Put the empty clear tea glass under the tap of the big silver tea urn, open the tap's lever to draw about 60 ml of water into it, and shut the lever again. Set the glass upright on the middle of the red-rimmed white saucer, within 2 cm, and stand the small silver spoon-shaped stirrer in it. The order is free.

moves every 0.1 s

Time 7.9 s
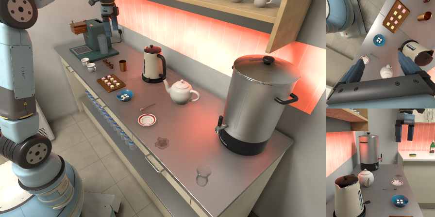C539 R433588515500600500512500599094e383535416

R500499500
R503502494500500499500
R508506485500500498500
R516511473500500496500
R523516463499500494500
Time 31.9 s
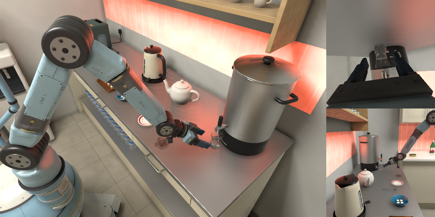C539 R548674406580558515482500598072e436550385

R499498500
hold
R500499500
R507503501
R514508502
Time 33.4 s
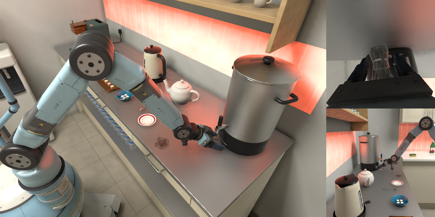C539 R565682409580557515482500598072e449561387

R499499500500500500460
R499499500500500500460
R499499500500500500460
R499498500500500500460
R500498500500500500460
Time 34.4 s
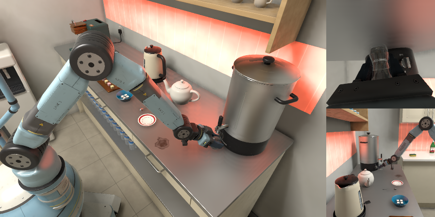C539 R565682409580558515482500598045e449561387

hold
hold
hold
R495495500
R489492499
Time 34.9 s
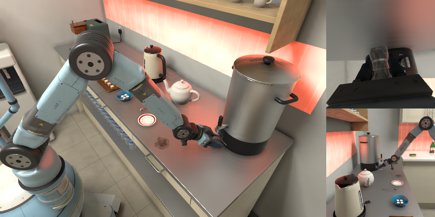C539 R564681409580558515482500598045e448561387

R478492497
R469493495
R463488495
R463481499500499500500
R462483511500495500500
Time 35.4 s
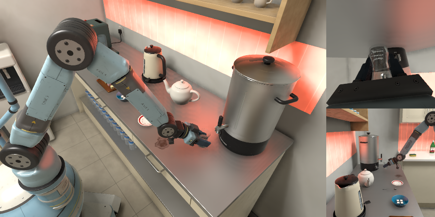C539 R547675408580558516481500598045e438552385

R461490522500492500500
R461495529500490500500
R460497532500489500500
R460497532500489500500
R460497532500489500500
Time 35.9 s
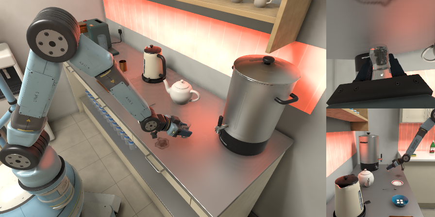C539 R526674422576557530463500593045e428545384

R460497532500489500500
R460498532500489500500
R460498532500489500500
R460498531500489500500
R460497532501489500500
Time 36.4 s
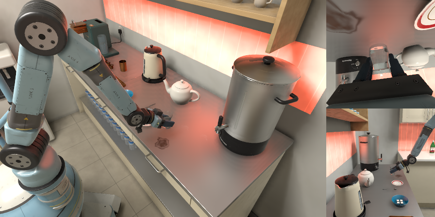C539 R505673439569557544446500584045e420541386

R460498532501489500500
R459498532500489500500
R460497531500490500500
R463498528500490500500
R467499525500491500500
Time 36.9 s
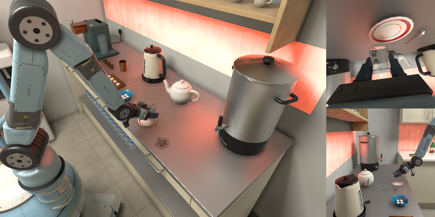C539 R485673454559557556431500572045e414539389

R476498518500494500500
R485498512500496500500
R493498506
hold
hold
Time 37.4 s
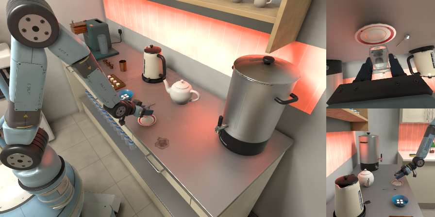C539 R479673459557557559428500569045e413538391

hold
hold
R500505499
R499512499
R499514499
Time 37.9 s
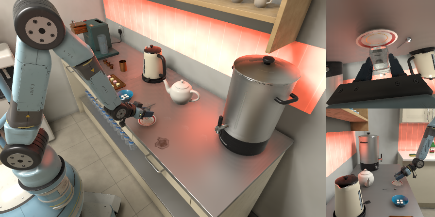C539 R479676458557557559428500569045e416540392

R499510499
R499508500
R499506500500500500535
R499503500
R500500499
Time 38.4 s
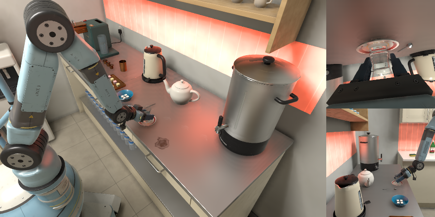C539 R479680458557557559428500569058e421542393

hold
R500499500
hold
hold
hold
